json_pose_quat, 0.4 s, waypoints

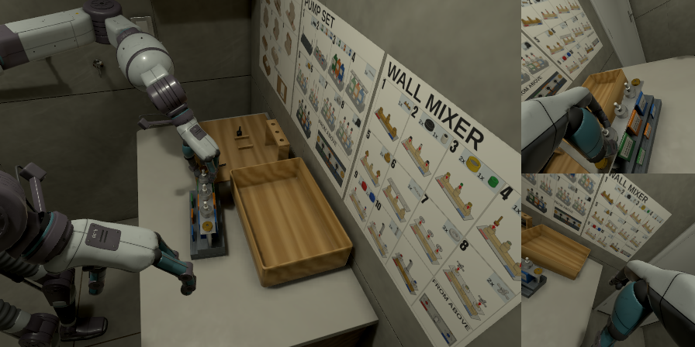R 613 -354 1210, 1 0 -100, 100 0 1, 119, tips 21 -14 152, 30 130 154, 6 130 154. L 693 75 1035, -1 -1 -100, -80 60 0, 14, tips 22 -34 153, 23 -81 154, 9 -56 79. Camera 765 -637 1711, 10 72 -69, 99 -11 2
{"right": {"position": [0.613, -0.354, 1.210], "rotation": [0.001, 0.707, 0.707, 0.003], "gripper": 0.119, "thumb": [0.021, -0.014, 0.152], "index": [0.030, 0.130, 0.154], "middle": [0.006, 0.130, 0.154]}, "left": {"position": [0.693, 0.075, 1.035], "rotation": [0.006, 0.446, -0.895, 0.000], "gripper": 0.014, "thumb": [0.022, -0.034, 0.153], "index": [0.023, -0.081, 0.154], "middle": [0.009, -0.056, 0.079]}}

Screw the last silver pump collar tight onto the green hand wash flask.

{"right": {"position": [0.612, -0.354, 1.210], "rotation": [0.000, 0.707, 0.707, 0.000], "middle": [0.006, 0.130, 0.155]}, "left": {"position": [0.694, 0.075, 1.037], "rotation": [0.007, 0.368, -0.930, 0.003], "gripper": 0.000, "thumb": [0.022, -0.045, 0.151], "index": [0.025, -0.071, 0.152]}}
